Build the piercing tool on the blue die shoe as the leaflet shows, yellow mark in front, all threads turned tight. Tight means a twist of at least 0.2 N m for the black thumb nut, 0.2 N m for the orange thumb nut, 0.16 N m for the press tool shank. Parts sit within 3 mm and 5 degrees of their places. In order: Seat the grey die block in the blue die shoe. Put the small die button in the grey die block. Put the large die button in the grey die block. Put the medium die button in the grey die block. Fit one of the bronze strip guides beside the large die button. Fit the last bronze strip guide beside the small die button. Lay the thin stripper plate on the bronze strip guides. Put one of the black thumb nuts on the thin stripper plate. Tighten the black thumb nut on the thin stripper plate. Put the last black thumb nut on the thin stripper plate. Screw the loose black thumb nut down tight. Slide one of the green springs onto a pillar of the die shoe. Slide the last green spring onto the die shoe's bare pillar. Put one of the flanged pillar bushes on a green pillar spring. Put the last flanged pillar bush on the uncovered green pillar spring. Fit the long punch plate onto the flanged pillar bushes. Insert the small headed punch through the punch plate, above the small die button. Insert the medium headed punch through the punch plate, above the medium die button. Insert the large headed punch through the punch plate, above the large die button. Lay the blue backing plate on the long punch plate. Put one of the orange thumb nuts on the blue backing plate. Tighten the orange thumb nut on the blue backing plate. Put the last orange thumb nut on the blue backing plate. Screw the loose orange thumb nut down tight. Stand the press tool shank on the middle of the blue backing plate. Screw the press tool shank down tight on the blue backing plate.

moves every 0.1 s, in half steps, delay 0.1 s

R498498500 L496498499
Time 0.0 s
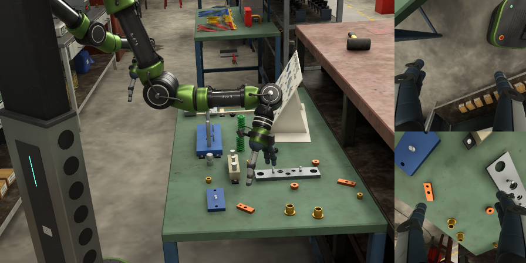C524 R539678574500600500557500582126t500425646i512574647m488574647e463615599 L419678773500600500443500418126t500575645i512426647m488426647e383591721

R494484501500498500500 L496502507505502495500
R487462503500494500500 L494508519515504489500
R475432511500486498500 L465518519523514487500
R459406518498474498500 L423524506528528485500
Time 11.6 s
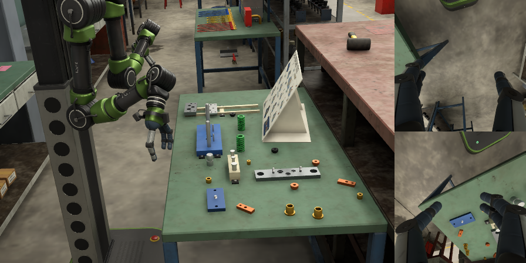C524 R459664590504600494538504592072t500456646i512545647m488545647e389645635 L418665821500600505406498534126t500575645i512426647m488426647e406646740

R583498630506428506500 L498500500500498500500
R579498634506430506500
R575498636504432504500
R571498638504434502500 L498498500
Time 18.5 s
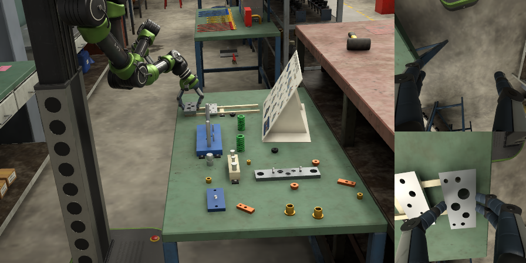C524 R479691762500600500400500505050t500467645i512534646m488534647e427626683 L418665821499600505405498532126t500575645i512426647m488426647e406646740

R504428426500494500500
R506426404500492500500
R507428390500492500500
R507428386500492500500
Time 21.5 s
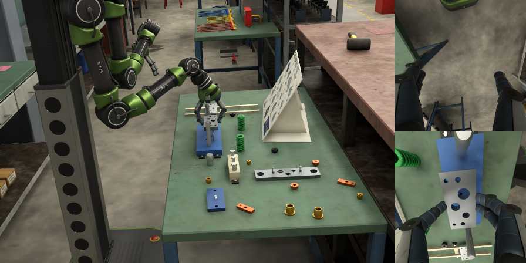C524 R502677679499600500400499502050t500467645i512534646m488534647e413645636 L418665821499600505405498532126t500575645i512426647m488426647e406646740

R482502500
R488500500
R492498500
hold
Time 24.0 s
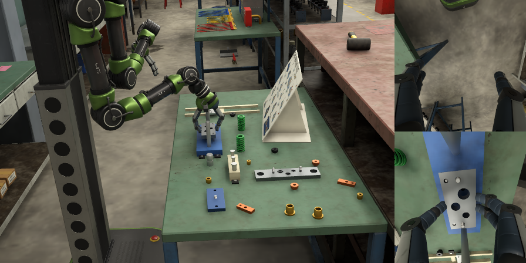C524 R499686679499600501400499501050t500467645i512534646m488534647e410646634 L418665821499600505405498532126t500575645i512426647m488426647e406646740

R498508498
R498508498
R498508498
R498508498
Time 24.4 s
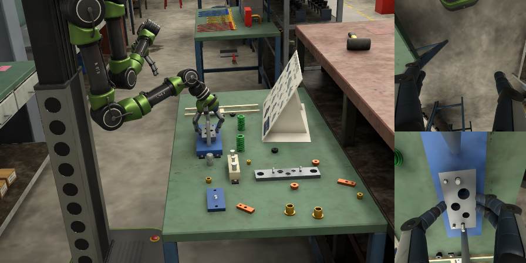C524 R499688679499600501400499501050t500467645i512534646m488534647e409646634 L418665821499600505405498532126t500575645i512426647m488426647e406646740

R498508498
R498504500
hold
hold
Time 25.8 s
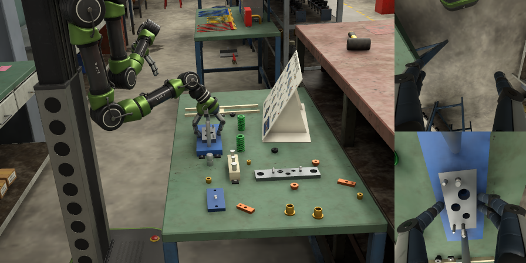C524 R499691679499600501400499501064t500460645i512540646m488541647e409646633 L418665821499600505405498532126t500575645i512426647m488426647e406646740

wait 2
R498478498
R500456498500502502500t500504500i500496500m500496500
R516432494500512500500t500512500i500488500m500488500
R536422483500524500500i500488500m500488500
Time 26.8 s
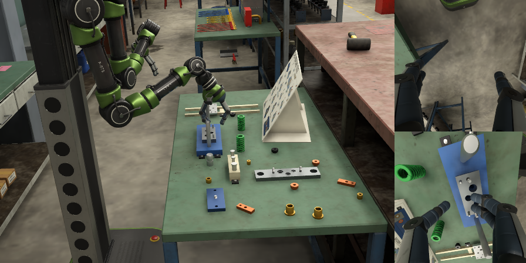C524 R508675674499600501402499522038t500472645i512527646m488527647e418645638 L418665821499600505405498532126t500575645i512426647m488426647e406646740

R569474394498570500500t500503501i500496500
R561484388498570500500t500499501i500500501m500500501
R553496383498570500500t500510497i500492498m500492498
R547508381498570500500t500501500i500499500m500499500
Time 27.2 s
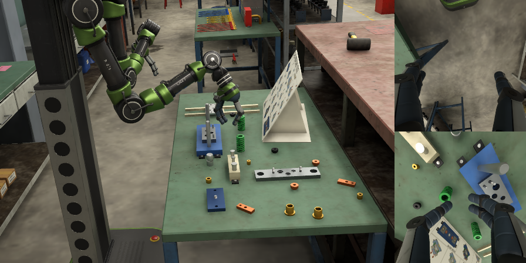C524 R520670657499600501419498559030t500476645i512523646m488523647e430642639 L418665821499600505405498532126t500575645i512426647m488426647e406646740

R543524383498570498500t500504499i500497499m500496499
R539540387498568498500t500496502i500503501m500503501
R536560401496562498500i500502501
R530572419498554500500
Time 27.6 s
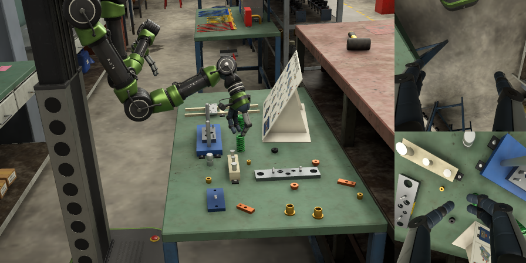C524 R529674638500600501450499587023t500480644i512520645m488519646e438639636 L418665821499600505405498532126t500575645i512426647m488426647e406646740

R521570447498538500500
R513556472498522500500t500499500
R506534490
hold
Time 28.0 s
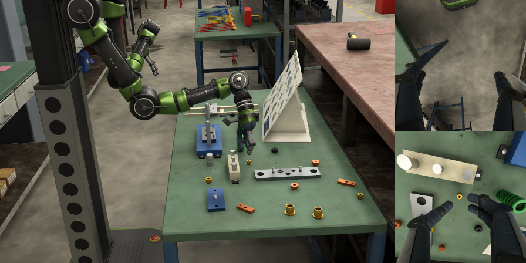C524 R533684627499600501473499596027t500478645i512522646m488522646e443637634 L418665821499600505405498532126t500575645i512426647m488426647e406646740

hold
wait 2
R498500498
hold
hold
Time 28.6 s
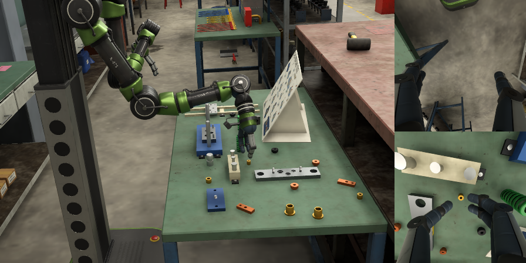C524 R534687627500600500475500597028t500477645i512522646m488522647e444637634 L418665821499600505405498532126t500575645i512426647m488426647e406646740

R500518498t500502500i500499500m500499500
R502534498t500505499i500496499m500496499
R502544498t500501500i500499500m500499500
R500542500t500504499i500497499m500496499
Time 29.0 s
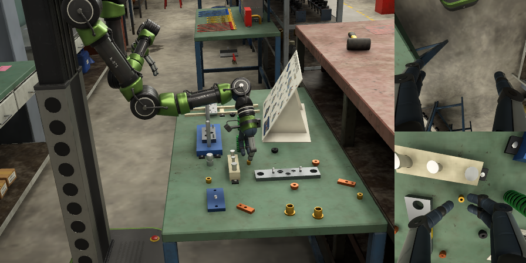C524 R534691626499600500475500597023t500480645i512520646m488520646e444637634 L418665821499600505405498532126t500575645i512426647m488426647e406646740

R498528500t500499501i500500501m500500501
hold
hold
Rt500499500
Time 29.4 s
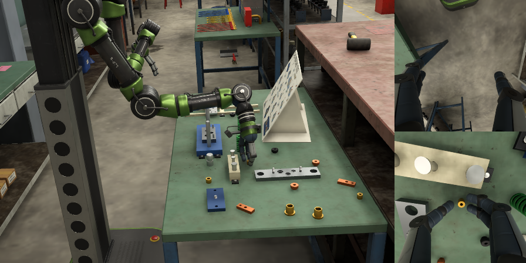C524 R534696627499600500475500597023t500480645i512520647m488519647e444637634 L418665821499600505405498532126t500575645i512426647m488426647e406646740

Rt500505500i500495500m500495500
Ri500494500m500494500
Rt500505500i500494500m500494500
Rt500506500i500494500m500494500
Rt500506500i500494500m500494500
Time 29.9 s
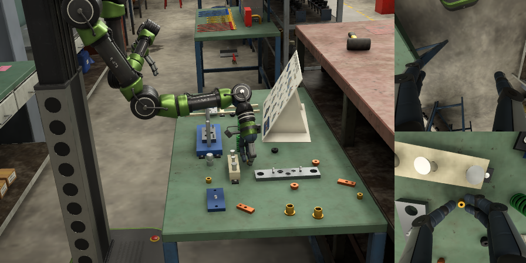C524 R534696627500600500475500597014t500484646i512515647m488515647e444637634 L418665821499600505405498532126t500575645i512426647m488426647e406646740

Rt500506500i500494500m500494500
Rt500506499i500494499m500498499
Rt500502499i500498499m500497499
Rt500505498i500497498m500495498
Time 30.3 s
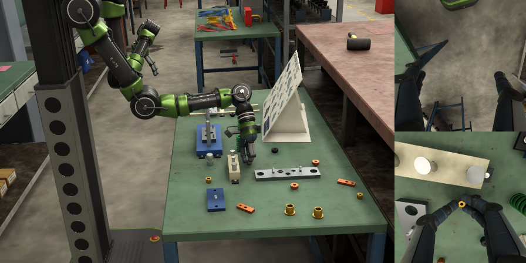C524 R534696627500600500475500597004t500489646i512509647m488511648e444637634 L418665821499600505405498532126t500575645i512426647m488426647e406646740

Rt500507496i500495497m500492497
hold
Rt500507497i500495498
Rt500506498
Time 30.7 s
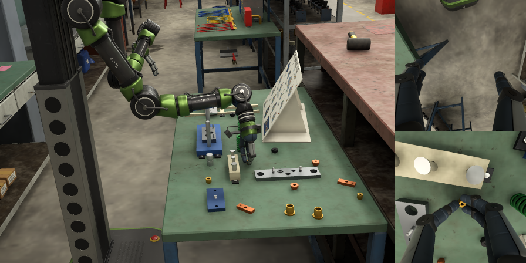C524 R534696627500600500475500597003t500490645i512509646m488510647e444637634 L418665821499600505405498532126t500575645i512426647m488426647e406646740

hold
hold
R498480498
R498456502
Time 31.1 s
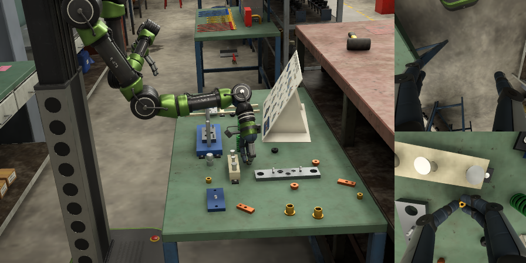C524 R534696627500600500475500597003t500490645i512509646m488510647e444637634 L418665821499600505405498532126t500575645i512426647m488426647e406646740

R494428512500498500500
R487408528500492500500
R475404555500482500500
R464412581502470502500
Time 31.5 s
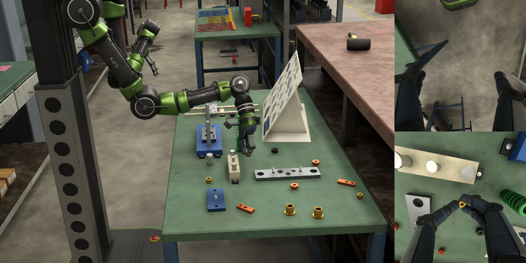C524 R534686628500600500474500596003t500490645i512509646m488510647e443637635 L418665821499600506405498532126t500575645i512426647m488426647e406646740

R452430603502458502500
R445448613502450502500
R437468618500442502500
R431480618502436504500
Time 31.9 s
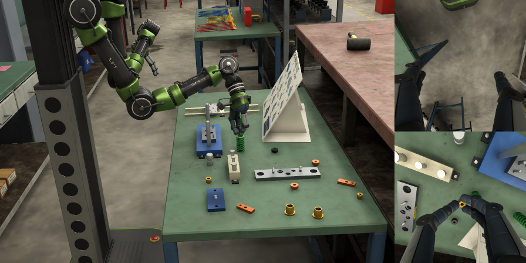C524 R528674642499600500457500590002t500490645i512509646m488509647e438639639 L418665821499600505405498532126t500575645i512426647m488426647e406646740

R427494614502432504500
R425506610502432502500
R420520604504432502500
R418530600504432502500
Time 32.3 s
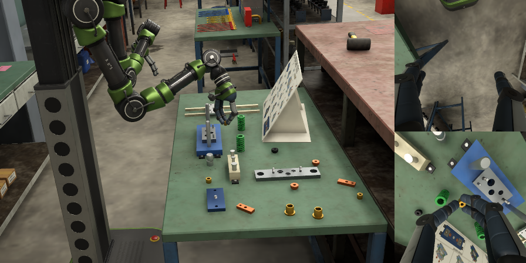C524 R515671664498600500423499564002t500490645i512509646m488509647e428642641 L418665821499600505405498532126t500575645i512426647m488426647e406646740

R422542590504438502500
R430550576504446502500
R449552551504462502500 L498498498
R469546531502478502500
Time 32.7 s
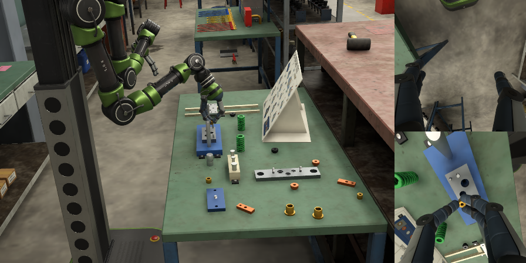C524 R503676679497600500406497535002t500490645i512509646m488509647e418644640 L418665821499600505405498532126t500575645i512426647m488426647e406646740

R484530512
R492514504502496500500
hold
hold
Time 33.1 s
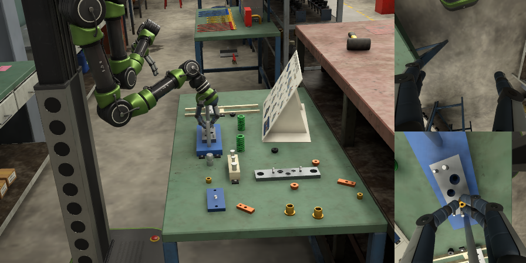C524 R498683685496600500403496522002t500490645i512509646m488509647e415645638 L418665821499600505405498532126t500575645i512426647m488426647e406646740

hold
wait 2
R498500498
R498504500502500502500
R496508500
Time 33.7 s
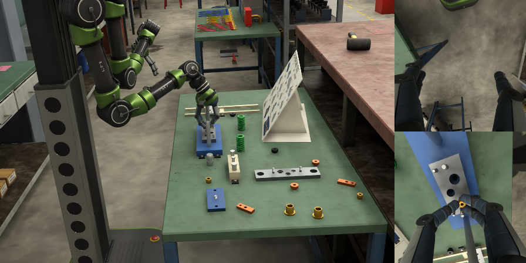C524 R498684685496600501402496522002t500490645i512509646m488509647e415645638 L418665821499600505405498532126t500575645i512426647m488426647e406646740

R498510500
R498510500500500502500
R498510498
R498508498
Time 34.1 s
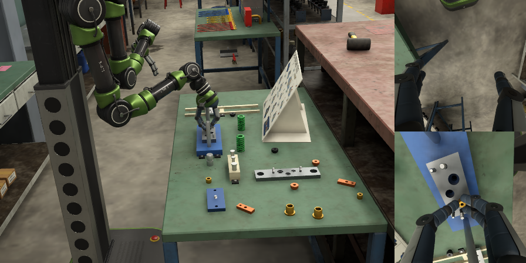C524 R498686685495600501403495522002t500490645i512509646m488509647e415645638 L418665821499600505405498532126t500575645i512426647m488426647e406646740

hold
hold
hold
Rt500503499i500497499m500497499
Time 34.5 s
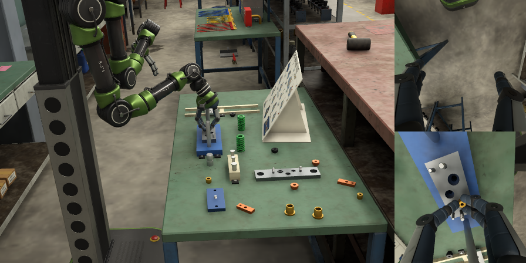C524 R498687685494600501403494522002t500490645i512509646m488509647e415645638 L418665821499600505405498532126t500575645i512426647m488426647e406646740

Rt500501500i500499500m500499500
Rt500499500i500502500m500502500
Rt500497500i500503500m500503500
Rt500496500i500504500m500504500
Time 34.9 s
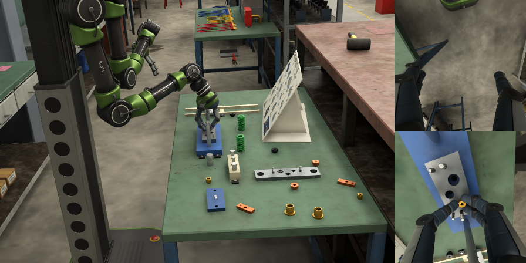C524 R498687685494600501403494522005t500489646i512510647m488511647e415645638 L418665821499600505405498532126t500575645i512426647m488426647e406646740

Rt500495500i500505500m500505500
Rt500497500
Ri500502500m500502499
Rm500500499
hold
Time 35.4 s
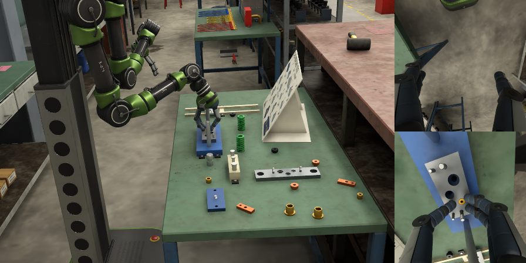C524 R498687685494600501403494522015t500484646i512515647m488516646e415645638 L418665821499600505405498532126t500575645i512426647m488426647e406646740

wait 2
R500478498500502500500
R506458492500504500500t500496500i500504500m500504500
R527446471500514498500t500491500i500508500m500508500
R553446445498524498500
R570450416498536498500i500505500
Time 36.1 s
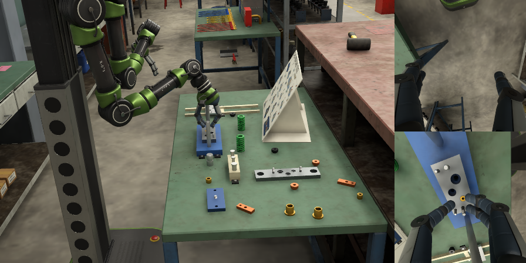C524 R499681684495600501403495524022t500480646i512519647m488519646e417645639 L418665821499600505405498532126t500575645i512426647m488426647e406646740

R576452396498542498500
R567456378498546498500
R553462369496548498500
R531470361496546498500
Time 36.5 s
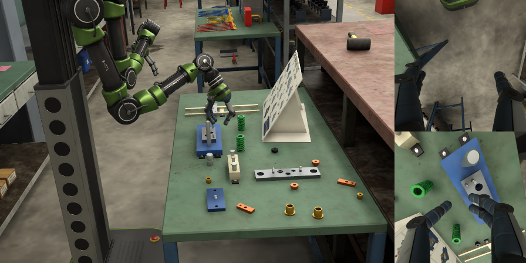C524 R512674668496600502411495546032t500475646i512523647m488523646e424643640 L418665821499600505405498532126t500575645i512426647m488426647e406646740

R511482356496544498500
R488496354498540498500
R472510355498536498500
R459522359498532498500
